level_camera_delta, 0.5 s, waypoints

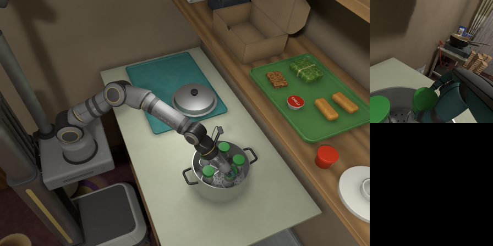R 164 984 601, 40 90 20, 45 0 -89, 27, tips 13 12 104, 12 66 105, 5 38 53. Base. Camera 1952, 0 76 65, 100 1 0

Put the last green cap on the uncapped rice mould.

R497513501500500499485t501514498i501486498m500500500 B500500500
